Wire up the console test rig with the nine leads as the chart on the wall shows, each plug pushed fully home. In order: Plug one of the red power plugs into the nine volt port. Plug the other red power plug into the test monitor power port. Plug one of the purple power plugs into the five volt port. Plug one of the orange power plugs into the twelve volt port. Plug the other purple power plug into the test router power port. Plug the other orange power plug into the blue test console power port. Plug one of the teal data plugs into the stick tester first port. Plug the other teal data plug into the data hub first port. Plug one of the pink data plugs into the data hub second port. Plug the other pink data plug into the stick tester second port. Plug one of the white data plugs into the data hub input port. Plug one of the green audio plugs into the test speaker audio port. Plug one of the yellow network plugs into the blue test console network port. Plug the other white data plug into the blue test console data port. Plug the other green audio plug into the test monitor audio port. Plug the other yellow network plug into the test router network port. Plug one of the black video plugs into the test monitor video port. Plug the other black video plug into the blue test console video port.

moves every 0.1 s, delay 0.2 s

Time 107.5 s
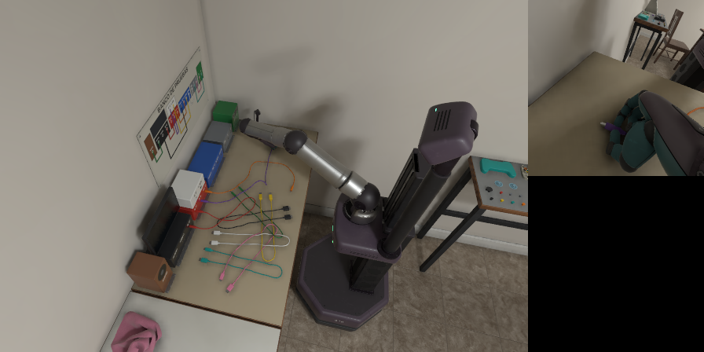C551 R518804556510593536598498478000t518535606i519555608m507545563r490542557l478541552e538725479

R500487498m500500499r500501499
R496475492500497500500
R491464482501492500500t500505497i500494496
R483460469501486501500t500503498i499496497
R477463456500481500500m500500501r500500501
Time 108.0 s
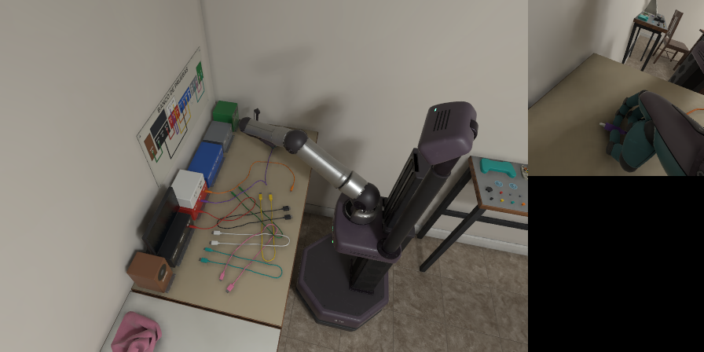C551 R518801555510593536598498479000t518535606i520555609m507545563r490543556l478542551e538723478

R472471447500479500500m500499502l500500501
R469479440500477500500t500504498
R468486438500477500500t500505498i501495497e508469455
R468490436500476500500i501494497m500501499r500500499l500500499e510472458
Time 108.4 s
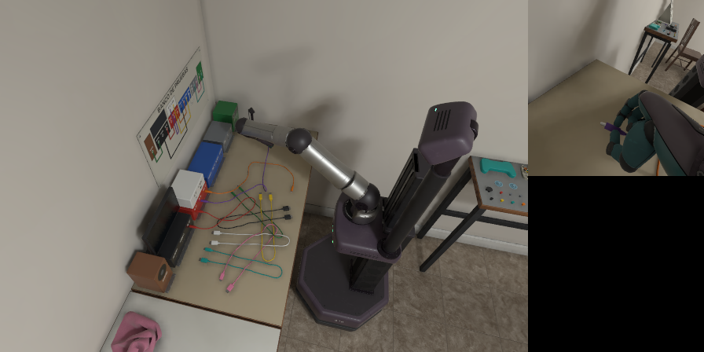C551 R511790543503593538600498497000t518535606i519555608m507545563r490542557l478542551e540710465

R468492436500477500500t501507497i501493496
R468493436499477500500t501506497i501494496r500501499
R468494437499477501500t501507497
R468494437499476501500t501506497
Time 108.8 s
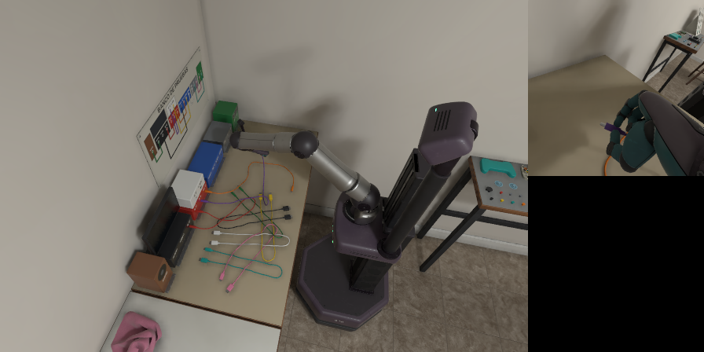C551 R500786523493592537597498523000t517535606i519555608m507545563r490542556l478542551e543700451

R468494437500476501500t501503498i501496498
R467494437500476500500m500500501r500500501l501500501
R468494437500477500500t500503499m500499501r500499501e508492475
R467494437500477500500e507494478
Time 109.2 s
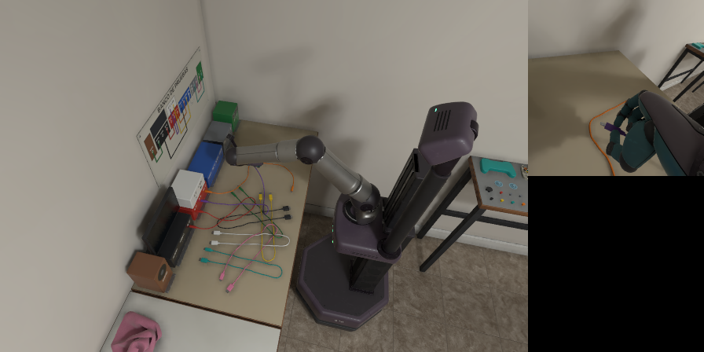C551 R489784503483593534588499547000t518535606i519555608m507545563r490543556l478542551e546695440

R468494437499476501500
R468494437499476501500
R468493437499476501500
R467493437500476500500
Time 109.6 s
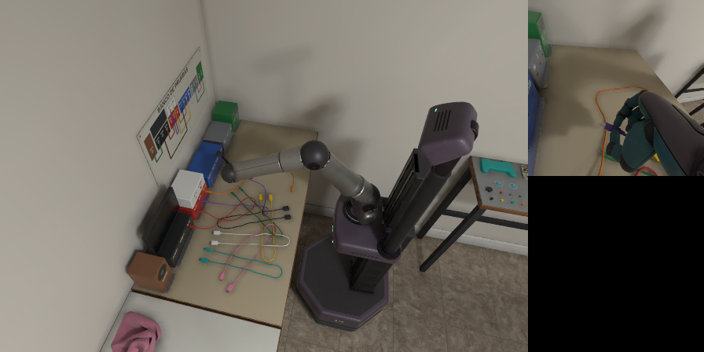C551 R479782484476593529575499566000t518534606i519555608m507544564r490542557l479542552e548693432

R467493438500476500500
R466494439500476500500
R462495447499477501500
R456496460499478501500
